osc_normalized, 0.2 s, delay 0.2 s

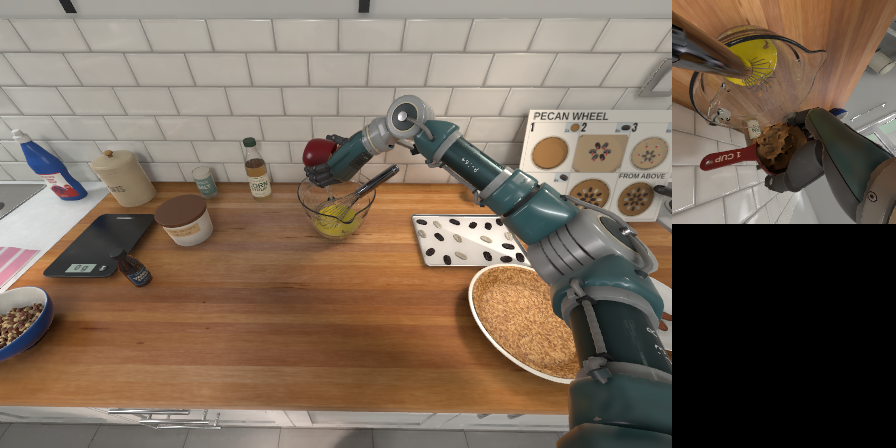R 671 31 215, 71 68 -19, -55 37 -75, 74, tips 15 3 124, 21 92 125, 4 91 126, -13 87 122, -27 87 109. Base. Head 0 44. Camera 137 -3 521, 72 1 -70, 1 -100 0

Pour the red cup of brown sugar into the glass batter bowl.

[-0.013, -0.053, -0.002, 0.228, -0.103, -0.135, -0.23, 0.000, 0.000, 0.000, 0.000, 0.000, 0.000, 0.000, 0.000, 0.000, 0.000, 0.000, 0.000, 0.000, 0.000, 0.000, 0.000, 0.000, 0.000, 0.000, 0.000]
